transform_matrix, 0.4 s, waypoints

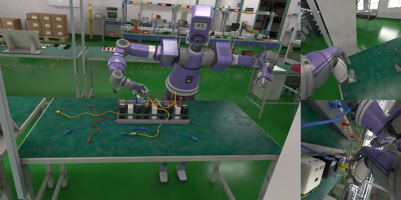R 371 -356 151, 69 56 -46, -65 76 -7, 9, tips 18 30 106, 17 65 108, 7 43 73, -10 40 66. L 406 301 264, -5 -45 -89, -99 13 -1, 9, tips 17 -30 106, 18 -64 108, 7 -44 74, -10 -40 66. Base. Camera 1591 -509 692, -90 13 -40, 11 99 7
right matrix: -0.313 -0.651 0.691 0.371 -0.346 0.756 0.556 -0.356 -0.885 -0.065 -0.462 0.151; gripper: 0.009; thumb: 0.018 0.030 0.106; index: 0.017 0.065 0.108; middle: 0.007 0.043 0.073; ring: -0.010 0.040 0.066
left matrix: -0.122 -0.991 -0.051 0.406 -0.885 0.132 -0.446 0.301 0.449 -0.009 -0.894 0.264; gripper: 0.009; thumb: 0.017 -0.030 0.106; index: 0.018 -0.064 0.108; middle: 0.007 -0.044 0.074; ring: -0.010 -0.040 0.066
base: 0.000 0.000 0.000

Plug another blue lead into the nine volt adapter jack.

right matrix: -0.317 -0.652 0.689 0.365 -0.346 0.756 0.556 -0.361 -0.883 -0.062 -0.465 0.160; thumb: 0.018 0.029 0.106; index: 0.018 0.065 0.109; middle: 0.007 0.043 0.074; ring: -0.010 0.040 0.065
left matrix: -0.119 -0.992 -0.053 0.406 -0.886 0.130 -0.445 0.301 0.449 -0.005 -0.894 0.264; gripper: 0.010; thumb: 0.017 -0.029 0.106; index: 0.017 -0.065 0.108; ring: -0.010 -0.040 0.065
